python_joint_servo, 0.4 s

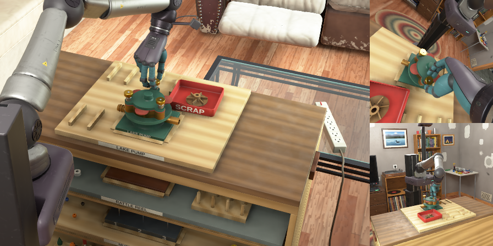R joints 7 69 -50 48 37 108 161, 562 -246 135, 7 -3 -100, -91 41 -8, 29, tips 16 24 124, 24 68 126, 6 69 125, -10 42 56, -22 41 51. Torso joints 786. Camera -941 -430 1107, 80 5 -60, 9 -100 3
arm.servo_j([0.120, 1.196, -0.876, 0.841, 0.646, 1.893, 2.804])
arm.gripper.move(0.029)
arm.move_thumb(0.016, 0.024, 0.124)
arm.move_index(0.024, 0.068, 0.126)
arm.move_middle(0.006, 0.069, 0.125)
arm.move_ring(-0.010, 0.042, 0.056)
arm.move_little(-0.022, 0.041, 0.051)
torso.move(0.786)

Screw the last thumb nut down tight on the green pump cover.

arm.servo_j([0.066, 1.181, -0.886, 0.888, 0.546, 1.823, 2.589])
arm.gripper.move(0.030)
arm.move_thumb(0.015, 0.024, 0.124)
arm.move_index(0.024, 0.069, 0.126)
arm.move_ring(-0.010, 0.041, 0.064)
arm.move_little(-0.021, 0.039, 0.057)
